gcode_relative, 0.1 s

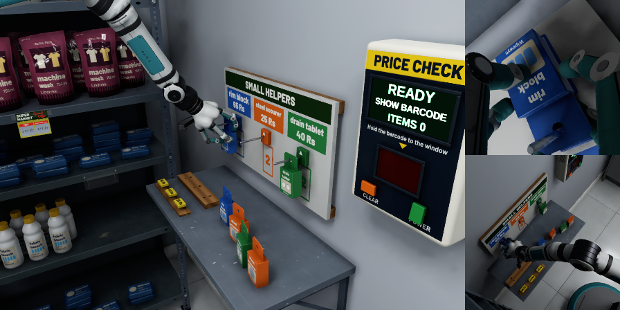R 831 41 218, 69 -9 -72, 71 -10 70, 48, tips 0 -32 145, 37 -12 147, 18 26 145, -18 26 145, -37 -12 147. Base. Camera 119 -956 663, 54 74 -40, 80 -60 -3

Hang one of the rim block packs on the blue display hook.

G91 G1 X-2.4 Y0.0 Z4.6 A0.0 B0.0 C0.0 S74.0
M100 (thumb) 0.0 -3.5 0.0
M100 (index) 2.3 -0.6 0.8
M100 (middle) 1.8 3.0 1.0
M100 (ring) -2.4 3.8 1.0
M100 (little) -2.3 -1.0 0.8
